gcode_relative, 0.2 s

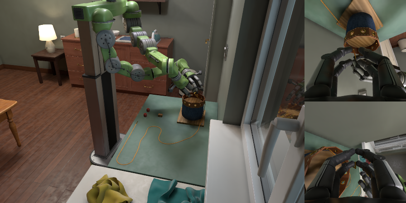R 651 -106 1008, 64 -70 -30, -3 -42 91, 0, tips 18 -6 146, 18 7 146, -18 8 146, -18 -9 146. L 601 -165 1013, 42 47 -78, -74 67 0, 14, tips 18 15 146, 18 -15 147, -18 -15 147, -18 15 146. Base. Camera 802 -1394 1638, -29 82 -49, 94 33 0

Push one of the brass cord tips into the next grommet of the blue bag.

T1 G91 G1 X0.1 Y0.3 Z0.0
T2 G91 G1 X1.8 Y2.6 Z-4.5 A0.1 B-0.1 C0.2 S14.2
